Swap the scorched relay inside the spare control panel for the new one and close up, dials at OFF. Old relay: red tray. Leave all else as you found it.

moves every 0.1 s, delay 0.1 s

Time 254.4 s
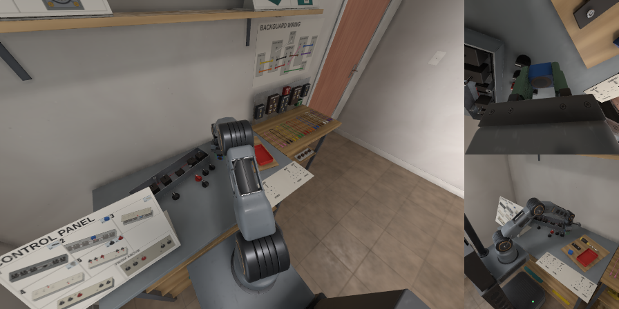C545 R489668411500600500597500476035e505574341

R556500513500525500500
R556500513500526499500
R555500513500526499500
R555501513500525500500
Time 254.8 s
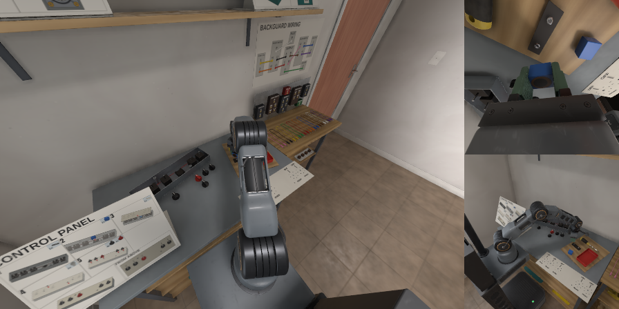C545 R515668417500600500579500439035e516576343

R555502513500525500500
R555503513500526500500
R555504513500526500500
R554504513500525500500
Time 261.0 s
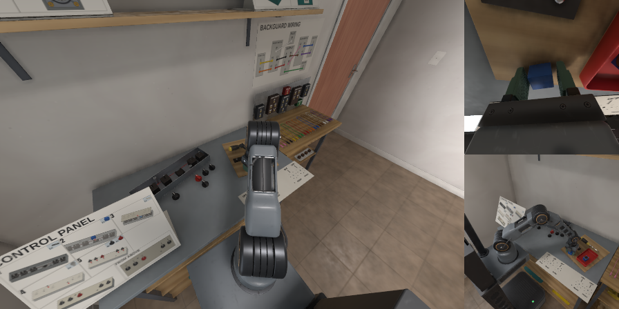C545 R527685403500600500577500564050e523575343

R500500500500500500460
hold
R500500500500500500460
R500500500500500500490
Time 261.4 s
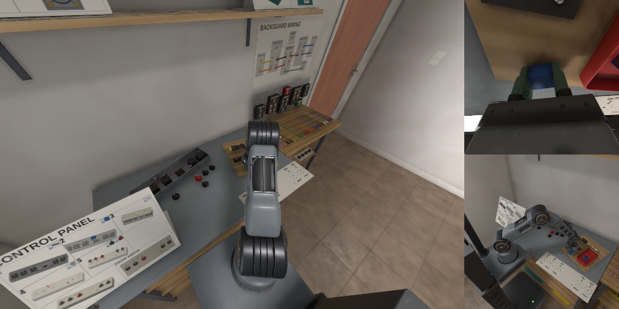C545 R527685403500600500577500564035e523575343

R500497500500500500490
R500485500500500500490
R497473500
R484473499500499500500
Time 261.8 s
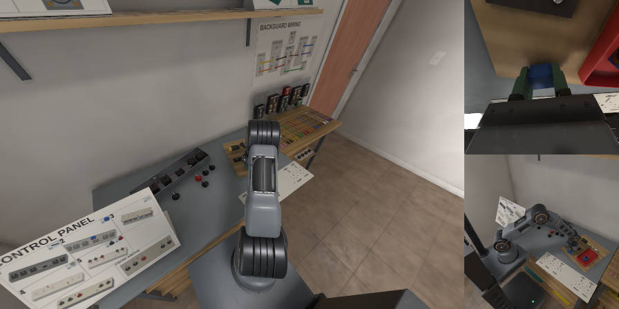C545 R526680403500600500577499564035e523572341

R469481497
R456490497499498500500
R449494496500497501500
R445497496500497501500
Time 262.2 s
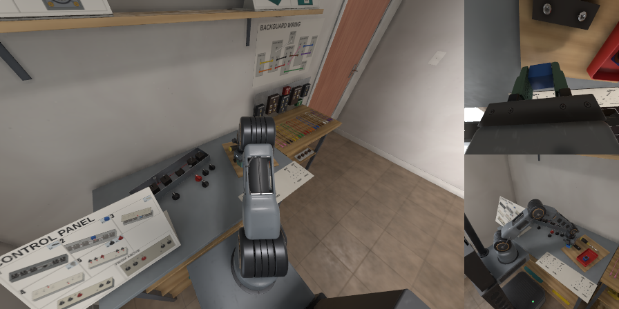C545 R510674402500600500575500566035e515568338

R445497496
R445497496500498500500
R445496496500497500500
R445496496500497501500
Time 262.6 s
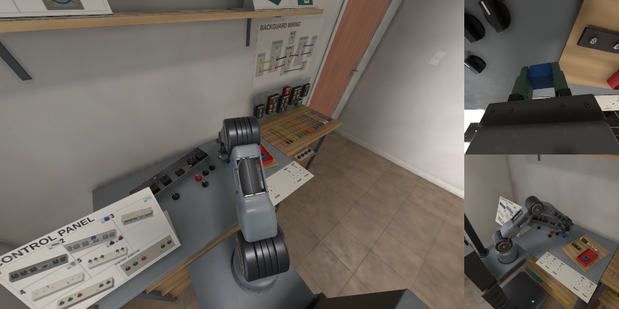C545 R487673400501600500573499569035e504569337

R445497496500498501500
R445497496500498501500
R445497496500497500500
R446496496
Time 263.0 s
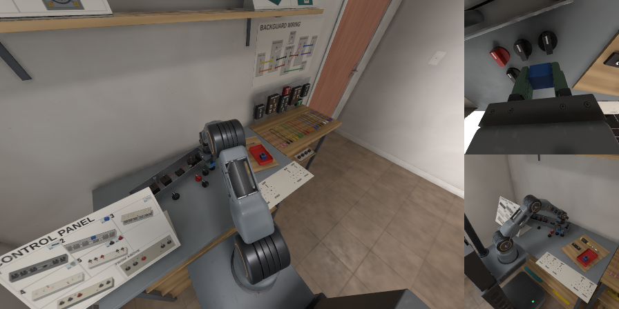C545 R465672399500600500570500571035e493572336

R446497495500498500500
R445497496500497501500
R445497496500497501500
R446496496500498501500
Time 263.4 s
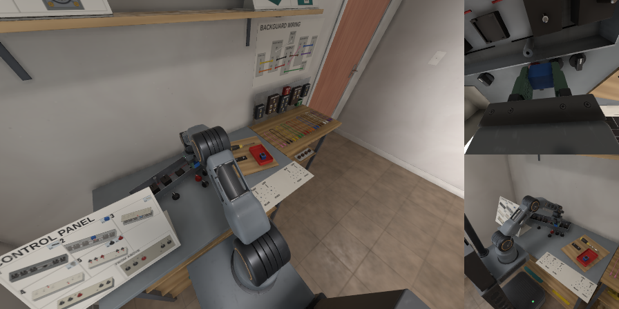C545 R442670397500600500568500574035e482579335

R448497496500498500500
R457503497500498500500
R468510498
R483518499500499501500
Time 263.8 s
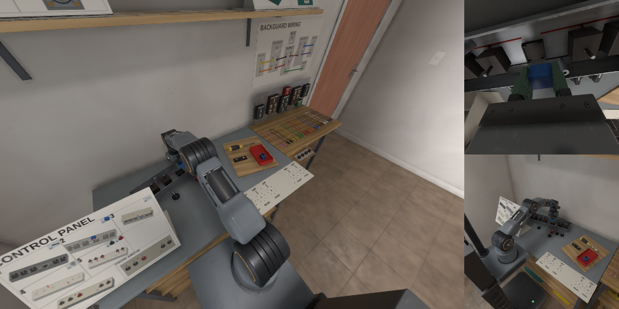C545 R424672395501600500566499575035e473590334

R494522499
R500518500
R501509501
hold
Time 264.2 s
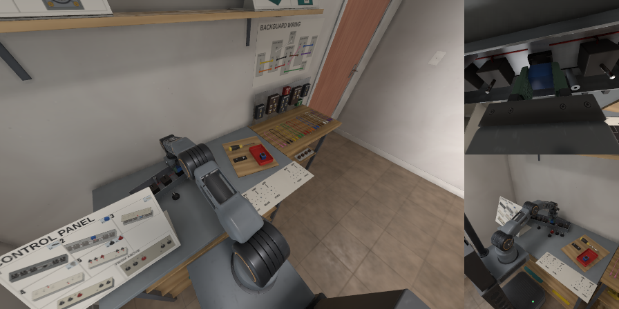C545 R422679395500600500566500575035e472595335

hold
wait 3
R500503498
R500507498
R500509498
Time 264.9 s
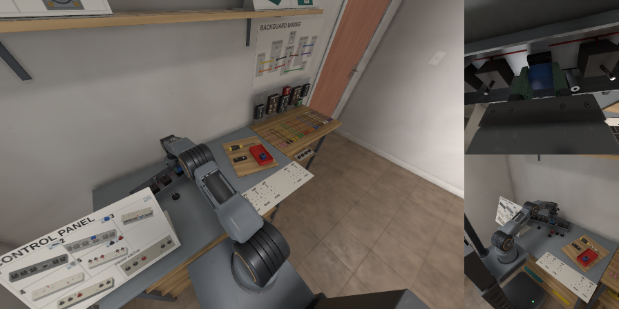C545 R422680395500600500566500575035e472595335

R500508500
hold
R500502500
hold
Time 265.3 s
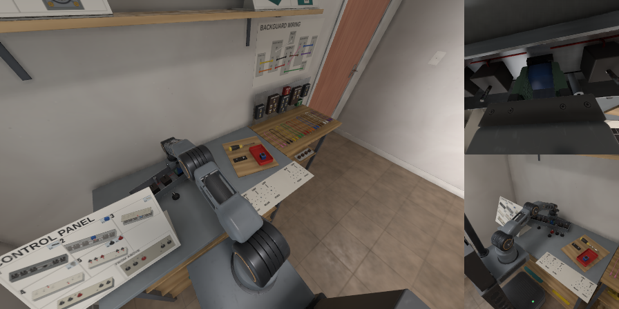C545 R422682395500600500566500575035e471596335

hold
R501503500
R501507500
R501509500
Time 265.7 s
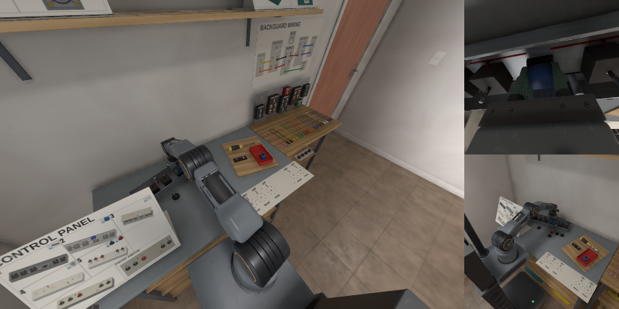C545 R422683395500600500566500575035e471597336

R500510499
hold
R501510499
hold
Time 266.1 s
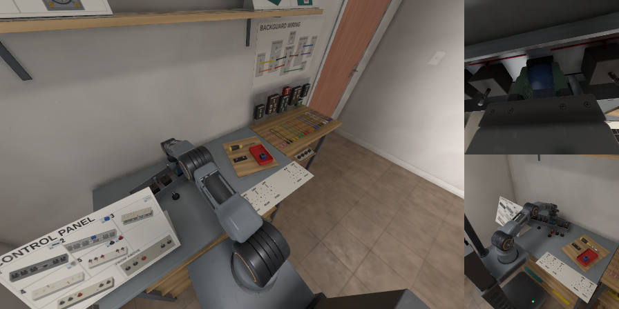C545 R422683395500600501566499575035e471597336

hold
R501506499
R501502499
R501500499
R501498499
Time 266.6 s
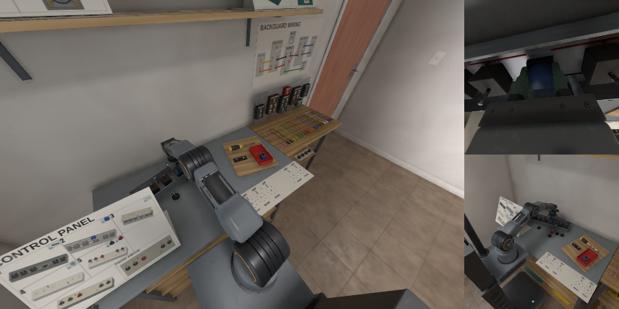C545 R422683395500600501566499575035e471597335

hold
hold
R501498499499500500512
hold
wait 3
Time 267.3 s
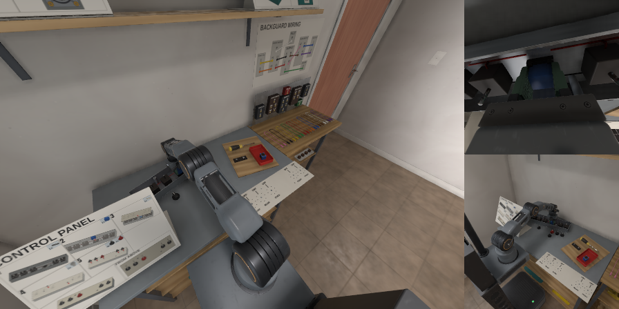C545 R422683395500600500566500575043e471597335

hold
R500493500
R500482500
R500473500
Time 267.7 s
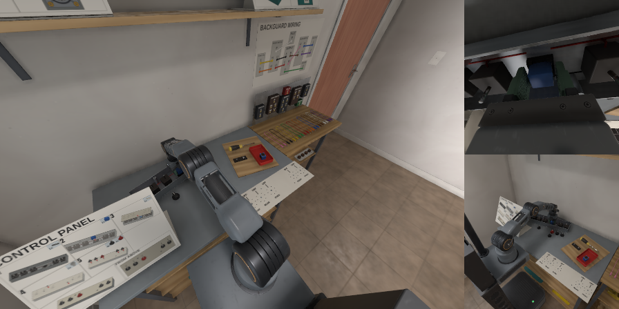C545 R422679395500600500566500575047e472595335

R500471500
R500471500
R500471500
R512474505504503499500
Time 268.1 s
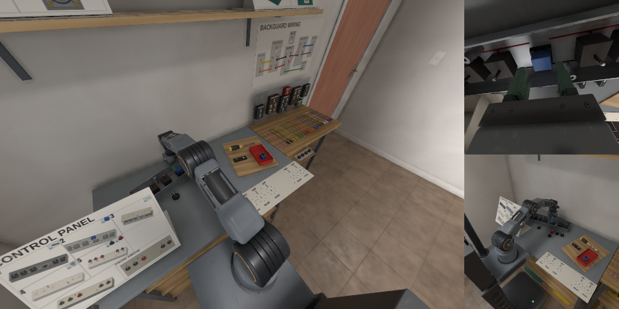C545 R422669395500600500566500575047e473588333

R534480514510508497500
R552485520515513497475
R560487521517514497500
R561487518517513499500
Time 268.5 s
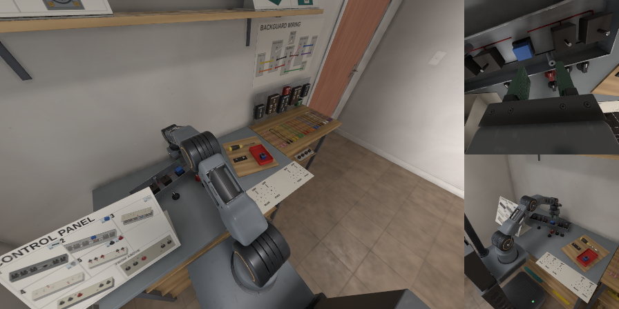C545 R437661401504599515575487565047e482574330

R563487516516512500500
R564488513516511502500
R565489510515511503500
R564491506514510505500
